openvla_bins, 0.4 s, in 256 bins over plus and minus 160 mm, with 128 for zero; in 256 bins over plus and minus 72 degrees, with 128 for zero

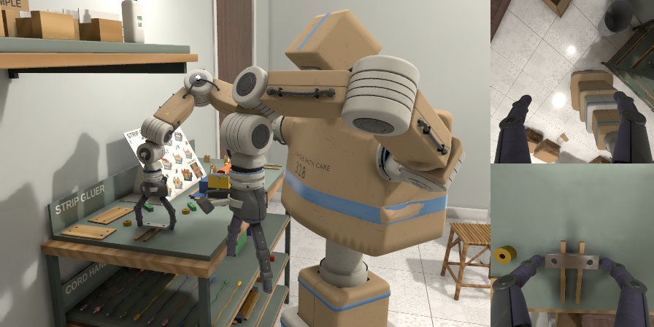R -285 193 1379, 1 97 24, 96 6 -29, 94, tips 0 -56 146, 0 55 147. L 4 180 766, 1 97 24, -42 -21 88, 126, tips 0 75 146, 0 -74 147. Base. Camera 1354, -1 -97 -24

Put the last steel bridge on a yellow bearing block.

128 128 128 128 128 128 143 128 139 128 128 119 128 128 128 128 128 128 128 255 128 128 128 128 128 128 128 128 128
